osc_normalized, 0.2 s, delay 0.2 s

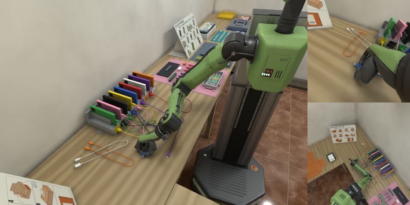R 448 -468 5, 37 -1 -93, -3 -100 0, 1, tips 19 36 106, 18 59 107, 7 45 63, -10 43 56. Base. Camera 966 -215 789, -73 -28 -63, -34 94 -2

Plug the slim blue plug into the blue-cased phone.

[0.024, 0.000, 0.031, -0.002, 0.007, -0.006, 1.00, -0.001, -0.016, 0.009, -0.003, 0.013, 0.006, 0.000, 0.000, 0.000, 0.000, 0.000, 0.000, 0.000, 0.000, 0.000]
